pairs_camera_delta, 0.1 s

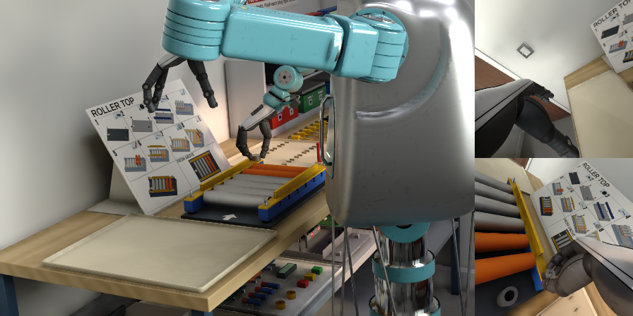R 50 -11 2155, 8 96 27, -99 10 -8, 18, tips 15 30 124, 22 63 126, 4 62 124. L -105 -105 1522, 8 96 26, 99 -3 -17, 96, tips 15 12 123, 21 -106 124, 4 -106 125. Base. Camera 623, -8 -96 -26

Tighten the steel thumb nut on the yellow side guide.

R: rotation rx=+0.5 ry=+6.3 rz=+1.7 grip=-15 thumb thumb_x=+2 thumb_y=+11 thumb_z=-3 index index_x=-1 index_y=-9 index_z=-3 middle middle_x=+0 middle_y=-1 middle_z=+0 | L: position x=+0 y=+0 z=+0 | base forward=+0 left=+0 turn_left=+0.0
